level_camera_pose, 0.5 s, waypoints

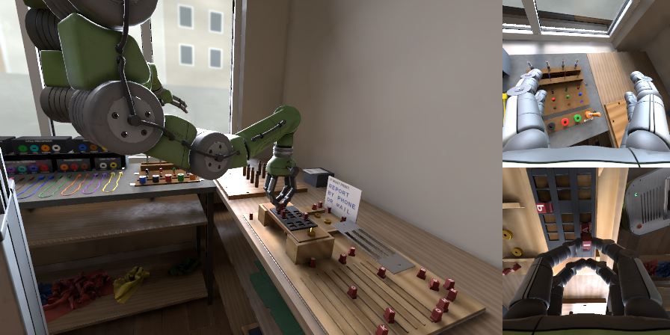R 105 306 697, 0 100 -1, -93 0 -36, 7, tips 18 -10 147, 18 13 147, -18 5 146, -18 -7 146. L -397 73 1200, 10 62 78, 96 -26 8, 126, tips 18 74 147, 18 -74 147, -18 -74 147, -18 74 147. Base. Camera 425, 1 27 96, 100 -5 0
R526576424500600499407500464007t500500500i500500500m500500500r500500500 L401518550510562578596474508126t500500500i500500500m500500500r500500500 B500500500

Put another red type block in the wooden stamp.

R527581424501600497407500464000t500507497i500489496m500494497r500506497
